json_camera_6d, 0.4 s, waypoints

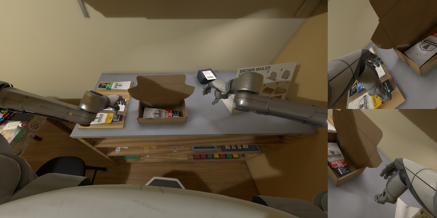R 261 -65 658, -3 54 84, -38 -79 49, 60, tips 12 13 134, 25 89 135, 6 89 136, -12 89 131. L -263 7 697, 0 60 80, -10 79 -60, 91, tips 10 3 134, 25 -104 135, 7 -104 135, -12 -105 131. Base. Head 5 53. Camera 1491, 0 -60 -80
{"right": {"position": [0.261, -0.065, 0.658], "rotation": [-0.926, 0.301, -0.229, -0.377, -0.787, 0.488], "gripper": 0.060, "thumb": [0.012, 0.013, 0.134], "index": [0.025, 0.089, 0.135], "middle": [0.006, 0.089, 0.136], "ring": [-0.012, 0.089, 0.131]}, "left": {"position": [-0.263, 0.007, 0.697], "rotation": [0.995, 0.077, -0.057, -0.096, 0.794, -0.601], "gripper": 0.091, "thumb": [0.010, 0.003, 0.134], "index": [0.025, -0.104, 0.135], "middle": [0.007, -0.104, 0.135], "ring": [-0.012, -0.105, 0.131]}, "base": [0.000, 0.000, 0.000], "head": [0.089, 0.921]}

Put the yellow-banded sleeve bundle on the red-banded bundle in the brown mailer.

{"right": {"position": [0.260, -0.065, 0.658], "rotation": [-0.926, 0.300, -0.230, -0.377, -0.787, 0.488], "gripper": 0.060, "thumb": [0.012, 0.013, 0.134], "index": [0.025, 0.089, 0.135], "middle": [0.006, 0.089, 0.136], "ring": [-0.012, 0.090, 0.131]}, "left": {"position": [-0.396, 0.020, 0.709], "rotation": [0.999, 0.042, -0.034, -0.054, 0.795, -0.604], "gripper": 0.091, "thumb": [0.010, 0.003, 0.134], "index": [0.025, -0.104, 0.135], "middle": [0.007, -0.105, 0.135], "ring": [-0.012, -0.105, 0.131]}, "base": [0.000, 0.000, 0.000], "head": [0.091, 0.920]}
